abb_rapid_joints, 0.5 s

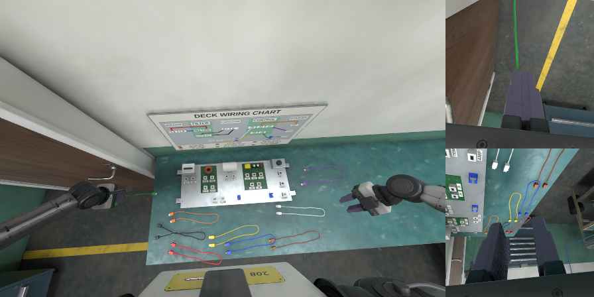R joints 12 104 -65 116 121 -48 54, 193 -484 290, -21 45 -87, -90 -43 0, 28. L joints 37 84 -86 113 60 -49 -49, 285 474 183, 1 1 -100, -100 -1 -1, 0. Torso joints 658. Base. Head -4 69. Camera 216 -4 901, 36 -2 -93, -6 -100 0
T_ROB_R: MoveAbsJ [12.1,104.3,-64.6,115.9,121.0,-48.0,54.4], vmax, fine, tool0;
T_ROB_R: g_MoveTo 28.4;
T_ROB_L: MoveAbsJ [37.2,83.8,-85.9,112.9,59.5,-49.0,-48.9], vmax, fine, tool0;
T_ROB_L: g_MoveTo 0.0;
Set_torso [658.0];
Set_base [0.0,0.0,0.0];
Set_head [-3.6,68.8];

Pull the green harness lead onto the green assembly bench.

T_ROB_L: MoveAbsJ [40.8,90.6,-80.9,128.2,62.6,-59.2,-44.2], vmax, fine, tool0;
Set_base [0.0,-0.1,0.0];
